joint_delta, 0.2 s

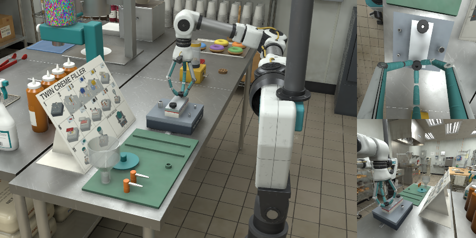R joints 82 94 -66 101 -87 102 -143, 382 -514 112, 1 1 -100, 87 -49 0, 24, tips 0 -17 199, 16 10 199, -16 9 199. Torso joints 328. Base. Camera 101 1039 808, 16 -87 -46, -98 -20 2

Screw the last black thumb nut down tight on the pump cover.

R497502497502500494500485t500509497i486491495m513492495 B500500500
